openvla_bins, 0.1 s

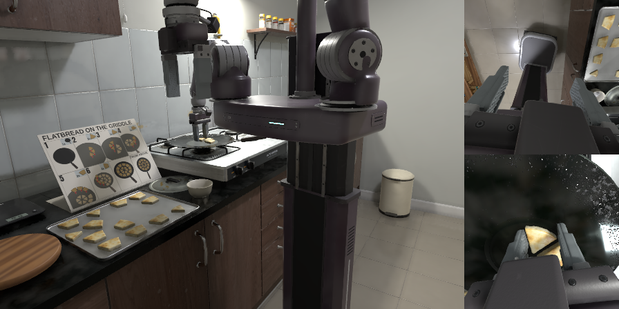R -151 -82 1524, 5 96 26, 70 -22 68, 46. L -89 -124 620, 4 96 26, -67 -17 72, 94. Base. Camera 464, -4 -96 -26

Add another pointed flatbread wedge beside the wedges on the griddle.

127 120 126 128 128 128 147 128 128 128 128 128 128 255 128 128 128
